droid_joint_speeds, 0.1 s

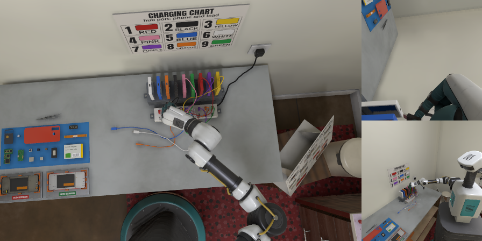R joints -9 67 107 71 -18 -55, 524 -452 1055, 72 -25 -65, 53 80 28, 0, tips 18 37 124, 16 54 126, 7 45 63, -10 43 56, -22 42 51. Torso joints 430. Base. Camera 300 -368 2091, 14 -9 -99, -56 -83 -1

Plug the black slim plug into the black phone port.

[0.16, -0.03, -0.36, 0.81, 0.18, -1.98, 1.00, 0.000, 0.000, 0.000, 0.000, 0.000, 0.000, 0.000, 0.000, 0.000, 0.000, 0.000, 0.000, 0.000, 0.000, 0.000, 0.000, 0.000, 0.000, 0.00]
